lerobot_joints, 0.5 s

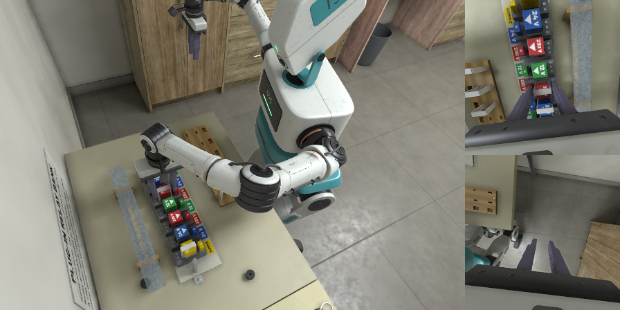R joints 150 79 -123 115 -69 110 22, 334 -390 193, 0 0 -100, 25 -97 0, 31. L joints 117 29 -119 88 -66 77 -24, 506 158 80, 0 0 -100, 96 27 0, 52. Torso joints 218. Base. Camera 478 678 952, -20 -57 -80, -97 21 10
{"right_j1.pos": 150.0, "right_j2.pos": 78.7, "right_j3.pos": -122.5, "right_j4.pos": 114.7, "right_j5.pos": -68.7, "right_j6.pos": 109.5, "right_j7.pos": 21.9, "right_grip.pos": 24, "left_j1.pos": 116.6, "left_j2.pos": 28.5, "left_j3.pos": -118.8, "left_j4.pos": 88.1, "left_j5.pos": -65.8, "left_j6.pos": 76.6, "left_j7.pos": -23.6, "left_grip.pos": 40, "t1.pos": 218.0, "forward.pos": 0.0, "left.pos": 0.0, "turn_left.pos": 0.0}

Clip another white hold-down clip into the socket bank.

{"right_j1.pos": 150.0, "right_j2.pos": 78.8, "right_j3.pos": -122.5, "right_j4.pos": 114.7, "right_j5.pos": -68.8, "right_j6.pos": 109.6, "right_j7.pos": 21.9, "right_grip.pos": 24, "left_j1.pos": 122.1, "left_j2.pos": 28.9, "left_j3.pos": -115.4, "left_j4.pos": 92.4, "left_j5.pos": -62.6, "left_j6.pos": 81.1, "left_j7.pos": -19.3, "left_grip.pos": 43, "t1.pos": 218.0, "forward.pos": 0.1, "left.pos": 0.0, "turn_left.pos": 0.0}
